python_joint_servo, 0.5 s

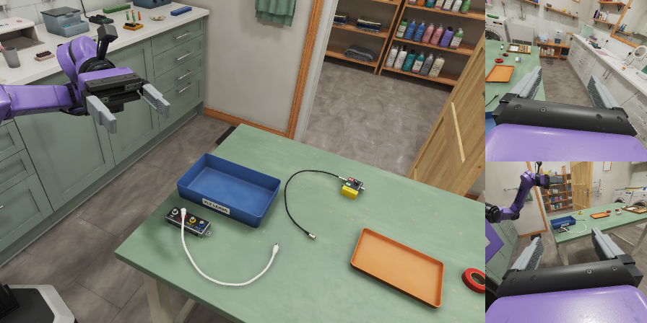R joints 149 41 15 109 72 -73 70, 484 -104 334, 4 100 -7, 100 -4 8, 94. L joints 150 115 65 131 -96 -57 -141, 489 428 430, 99 -8 -13, -7 -100 7, 90. Torso joints 724. Camera 916 178 720, -48 62 -62, 75 66 8
right.servo_j([2.605, 0.709, 0.260, 1.910, 1.248, -1.275, 1.226])
right.gripper.move(0.094)
left.servo_j([2.619, 2.003, 1.136, 2.291, -1.672, -1.000, -2.456])
left.gripper.move(0.090)
torso.move(0.724)

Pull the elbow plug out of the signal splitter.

left.servo_j([2.545, 1.749, 0.821, 2.143, -1.913, -0.622, -2.479])
left.gripper.move(0.081)
